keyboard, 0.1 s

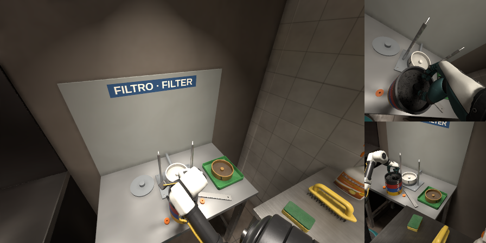R 6 594 388, 0 100 1, -16 -1 99, 36, tips 15 21 124, 23 72 126, 7 72 126, -10 40 66, -21 39 60. Base. Camera 790, 0 52 86, 100 0 0

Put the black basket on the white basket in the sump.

> x1
